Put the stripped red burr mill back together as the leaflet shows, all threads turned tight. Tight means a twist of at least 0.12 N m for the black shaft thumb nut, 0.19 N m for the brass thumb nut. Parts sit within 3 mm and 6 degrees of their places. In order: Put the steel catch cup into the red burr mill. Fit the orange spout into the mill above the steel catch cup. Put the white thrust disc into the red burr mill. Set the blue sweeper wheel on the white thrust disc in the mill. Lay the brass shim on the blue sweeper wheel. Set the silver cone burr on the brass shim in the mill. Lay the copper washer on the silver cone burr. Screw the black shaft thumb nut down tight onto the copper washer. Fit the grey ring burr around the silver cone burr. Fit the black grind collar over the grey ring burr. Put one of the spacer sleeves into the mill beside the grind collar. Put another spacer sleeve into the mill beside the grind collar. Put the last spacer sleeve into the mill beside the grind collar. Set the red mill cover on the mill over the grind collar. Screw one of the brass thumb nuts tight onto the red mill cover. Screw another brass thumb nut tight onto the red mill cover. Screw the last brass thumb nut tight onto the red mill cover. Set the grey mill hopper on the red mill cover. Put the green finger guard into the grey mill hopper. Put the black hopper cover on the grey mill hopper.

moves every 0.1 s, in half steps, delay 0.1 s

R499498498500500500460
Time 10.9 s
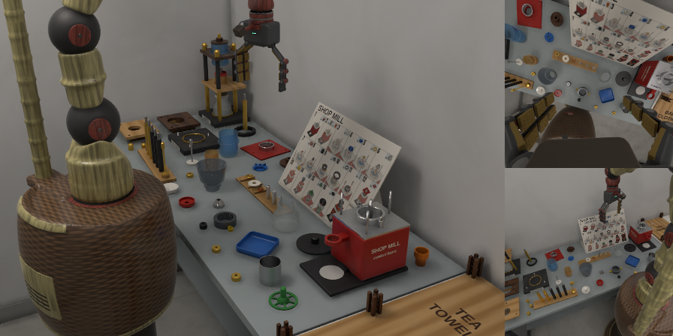C526 R506627643500600500573500431132e419522598

R497496492500500500460
R498496482500500500460
R499502465
R500514445500502500500
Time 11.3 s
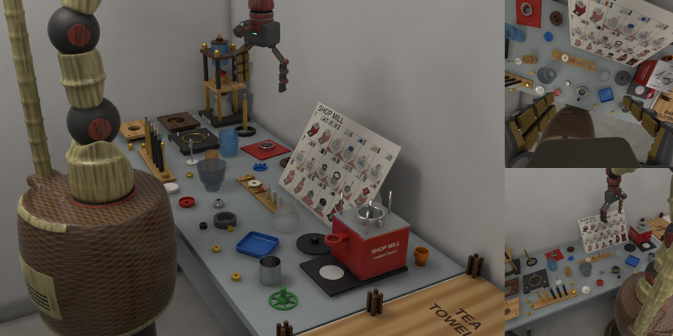C526 R506627641500600500573500432131e418522597

R502532427500502500460
R504548414500504500460
R503558410500504500460
R500564409499504498500
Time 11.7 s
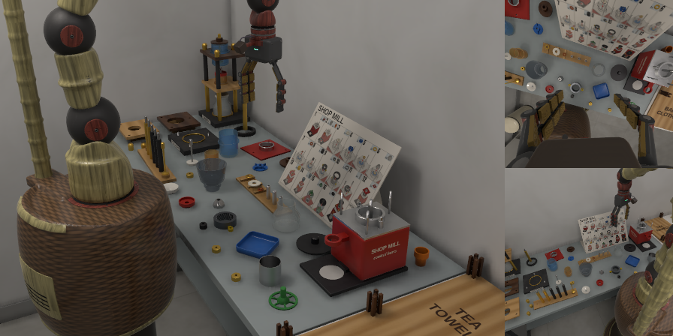C526 R507635625500600501571501430099e417522595

R501566411499504498500
R501568413497504499500
R501570413497506499500
R501572413
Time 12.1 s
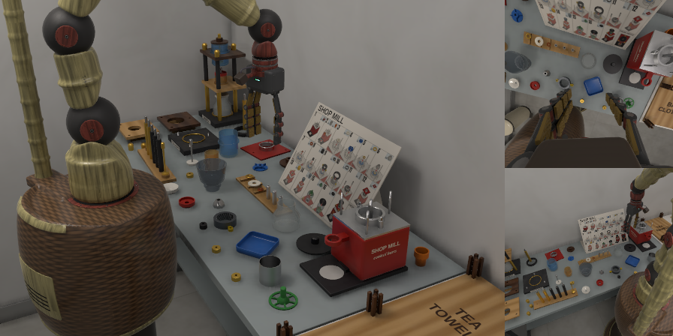C526 R508648609500600501570501428073e420524593

R502572415499504498500
R502572415499504498500
R500574416497506499500
R500576419497506499500
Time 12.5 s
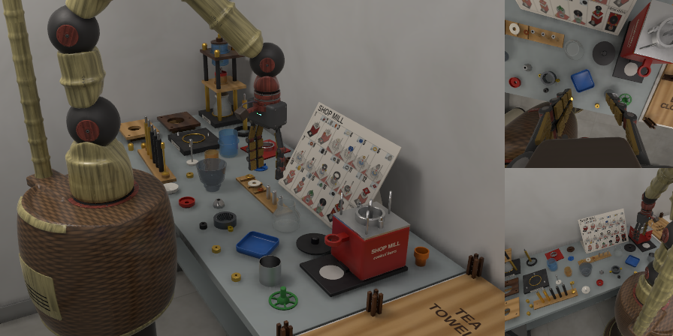C526 R508666589500600501567501426073e429527590

R501578421
R501578421499504498500
R500578423497504499500
R501578428496504498500
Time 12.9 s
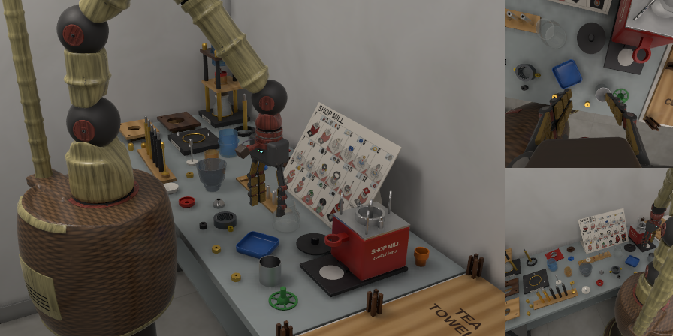C526 R509681574499600501564501424073e441533583

R500576438496504498500
R499568451
R500552467
R500534481499500498500
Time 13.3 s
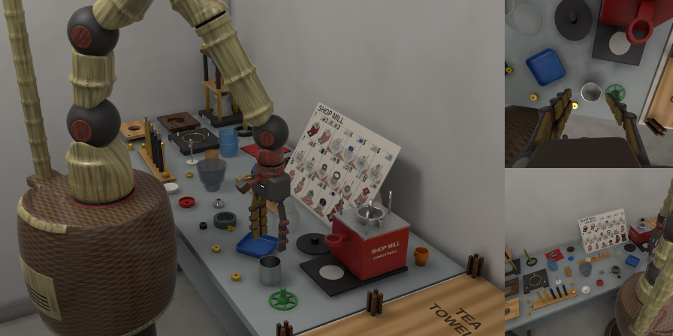C526 R509697560500600500562501422073e453541576

R499516491
hold
R497498499
hold
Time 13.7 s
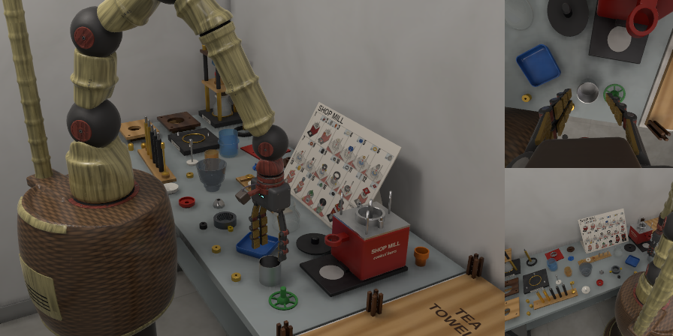C526 R509702558500600500562500422073e457544573

hold
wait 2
R496494501
hold
hold
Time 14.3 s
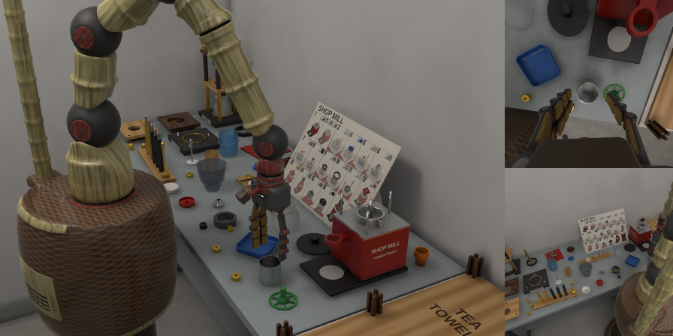C526 R509702558500600500562500422073e457544574

hold
R497512502
R495528503
R495534503
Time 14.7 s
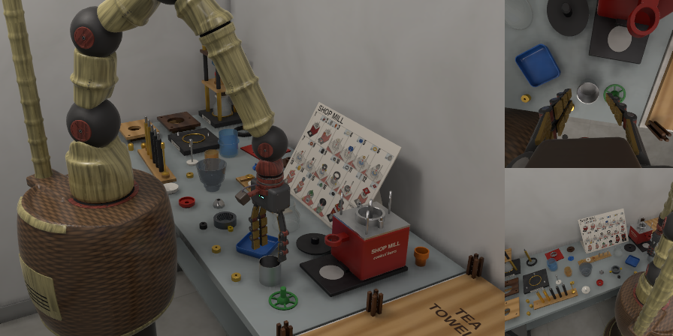C526 R509703558500600500562500422073e457544573

R496528501
R497524499
R497524499
R497518499
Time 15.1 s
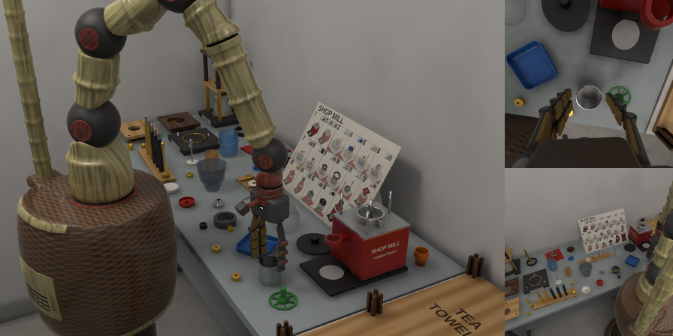C526 R509711558500600500562500422073e462548572

R496510501500500500476
R497502499
R498500501
hold
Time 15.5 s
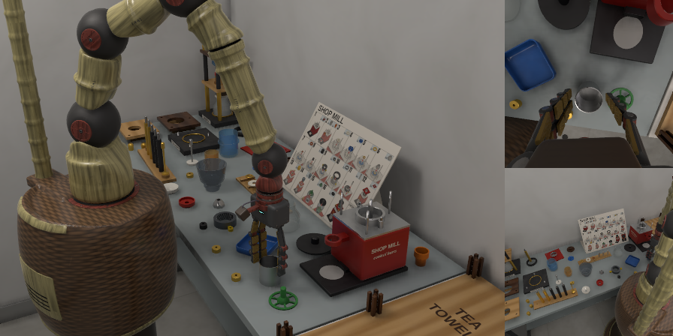C526 R509713558500600500562500422070e464550572

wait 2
R497496499
hold
R497496499500500500492
hold
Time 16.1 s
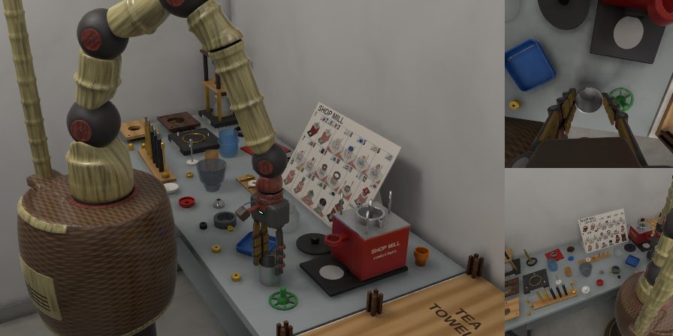C526 R509713558500600500562500422054e464551572

hold
R502482499500502500500
R505468497500504500500
R519454492500508500500
R536450489500510500500
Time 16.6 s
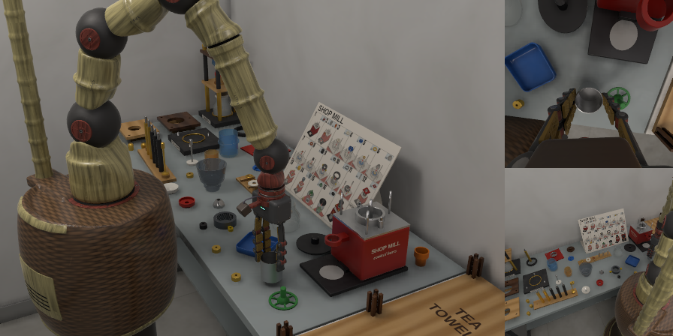C526 R510709558500600500561500421054e462549572

R561454484500514500500
R576472484500518500500
R582496490500518500500
R578512495499516498500
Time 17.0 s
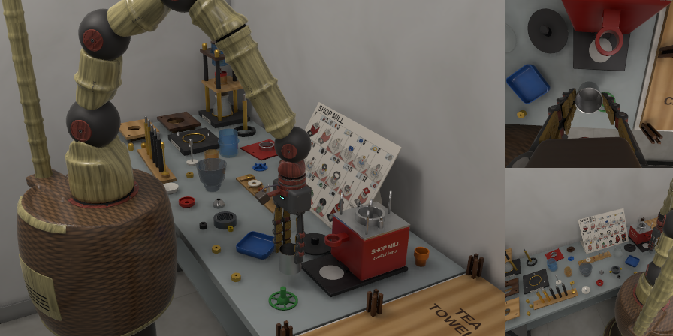C526 R523702555499600500551501414054e464548572

R564518503501512497500
R551516512501508497500
R543510518
R539502520
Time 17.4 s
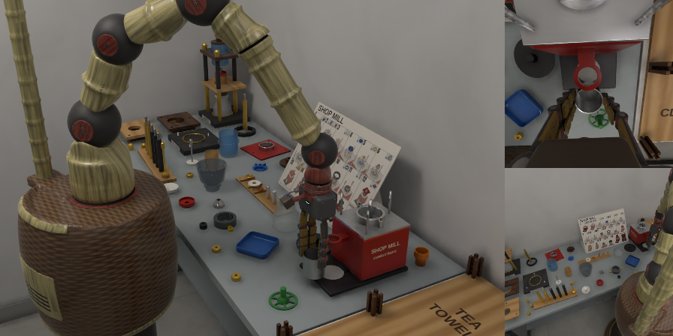C526 R537707556499600500544501410054e473555572

R539498520
R536496519
R529496515
R517496511
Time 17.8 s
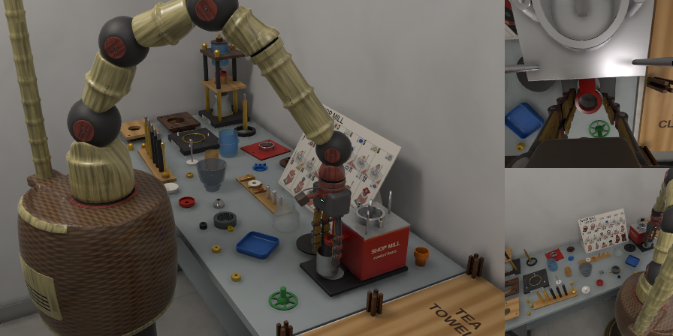C526 R545707560500600500545500410054e478559574

R506494506
R499494503
hold
hold
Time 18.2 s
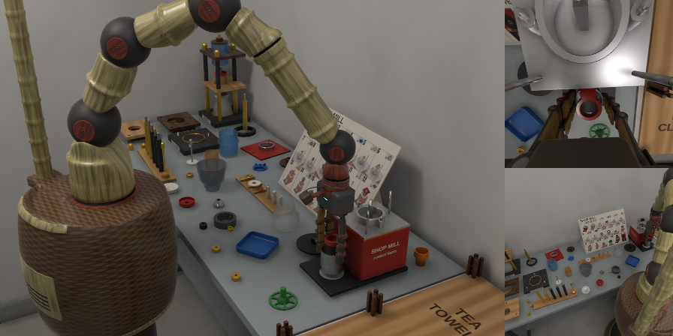C526 R548707561500600500544500410054e479559575

hold
hold
R497496499
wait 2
R497498499
R500498500
R500500500
R498502501
